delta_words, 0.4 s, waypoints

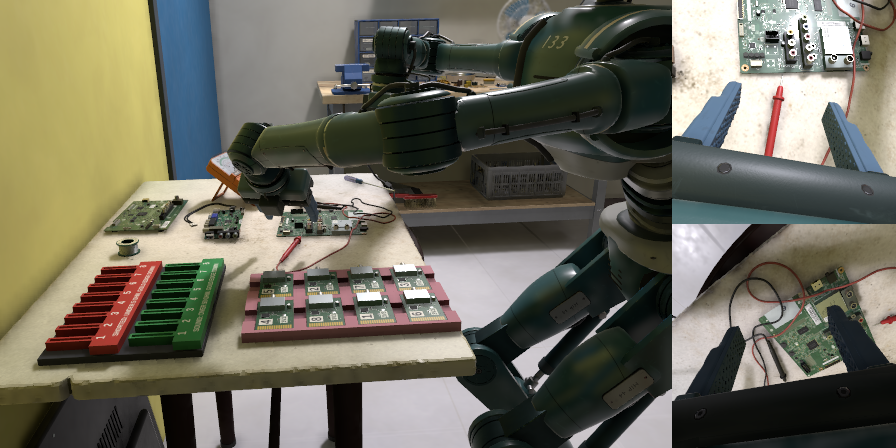R 86 257 1137, -9 99 -5, -33 -7 -94, 73. L -86 326 985, 18 71 68, 97 -1 -25, 72. Base. Camera 1116, -1 33 94, 100 2 0

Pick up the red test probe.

R left 76 down 8 away 47 tipnear 6 cw 26 tipleft 9 close 51 L down 34 away 3 tipaway 0 close 54 B500500500
